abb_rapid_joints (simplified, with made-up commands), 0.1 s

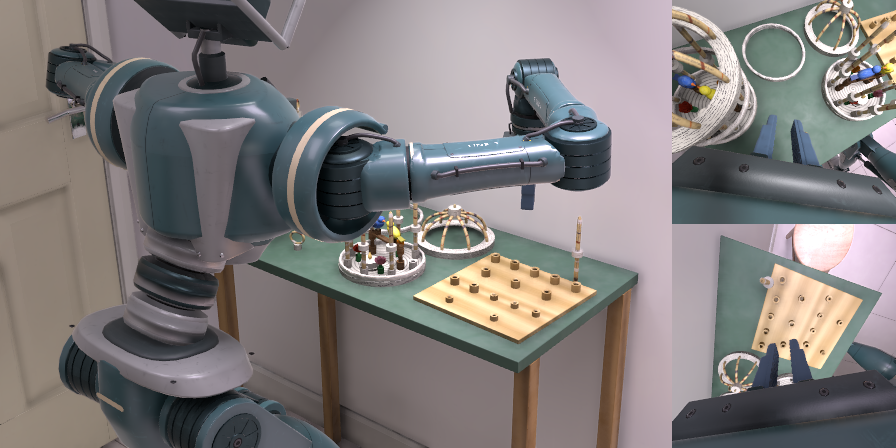R joints 95 49 -91 97 -86 93 -72, 482 -239 165, -1 1 -100, -86 -50 0, 17. L joints 91 78 -105 138 64 -51 29, 384 210 110, 43 -34 -84, -62 -79 0, 21. Torso joints 245. Base. Camera -906 -1119 864, 66 63 -41, 68 -73 -4
T_ROB_R: MoveAbsJ [95.1,48.9,-90.8,96.6,-85.7,92.7,-72.3], v10, fine, tool0;
T_ROB_R: g_MoveTo 17.1;
T_ROB_L: MoveAbsJ [91.5,78.1,-105.1,138.1,64.2,-50.8,29.2], v10, fine, tool0;
T_ROB_L: g_MoveTo 21.3;
Set_torso [244.9];
Set_base [0.0,0.0,0.0];

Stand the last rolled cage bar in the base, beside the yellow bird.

T_ROB_R: MoveAbsJ [94.6,49.7,-90.7,88.8,-86.8,93.0,-81.0], v400, fine, tool0;
Set_base [0.1,0.0,0.0];
